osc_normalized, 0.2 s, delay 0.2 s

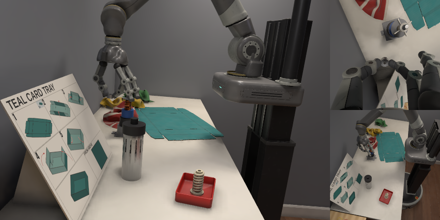R 582 76 190, 1 0 -100, -93 37 -1, 18, tips 0 -22 175, 30 97 175, 0 19 177, -30 99 175. Camera 456 1182 405, -7 -97 -24, -100 6 8

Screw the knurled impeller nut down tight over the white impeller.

[-0.140, -0.147, 0.118, -0.005, 0.007, -0.098, 0.95, 0.000, 0.000, 0.000, 0.000, 0.000, 0.000, 0.000, 0.000, 0.000, 0.000, -0.016, 0.006]
